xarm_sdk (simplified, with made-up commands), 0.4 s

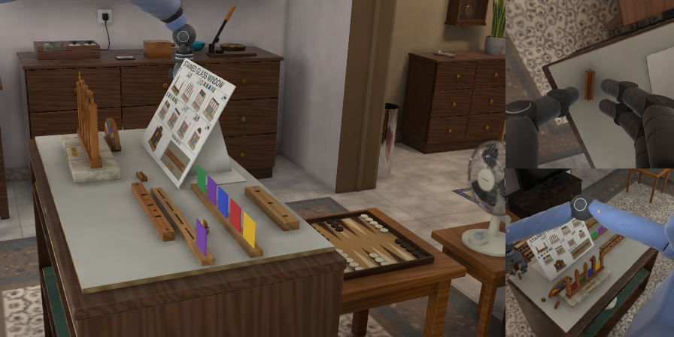R 907 221 68, -1 -2 -100, -36 -93 2, 27, tips 0 -26 177, 15 24 178, -15 24 178. Base. Camera 349 -1748 610, 36 87 -34, 93 -37 4
arm.set_servo_cartesian([906.9, 220.9, 67.8, 178.7, 0.1, -20.9])
arm.set_gripper_position(150)
arm.move_thumb(0.0, -25.5, 176.8)
arm.move_index(15.2, 23.6, 177.8)
arm.move_middle(-15.2, 24.2, 177.9)
base.move(0.0, 0.0, 0.0)

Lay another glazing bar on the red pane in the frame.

arm.set_servo_cartesian([906.1, 220.4, 63.5, 178.7, 0.1, -21.0])
arm.move_index(15.2, 23.7, 177.7)
arm.move_middle(-15.2, 24.3, 177.9)
